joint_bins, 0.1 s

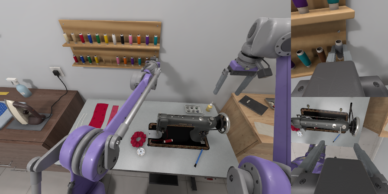R joints 18 15 56 3 82 -18, 443 -317 433, 0 0 -100, 0 -100 0, 80. L joints -16 27 90 -61 12 61, 763 -5 395, 97 -9 -24, -10 -100 0, 17. Torso joints 277. Camera 39 5 795, 69 5 -72, 7 -100 0

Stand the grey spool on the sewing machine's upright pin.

128 128 128 128 128 128 255 128 128 122 128 128 128 0 128
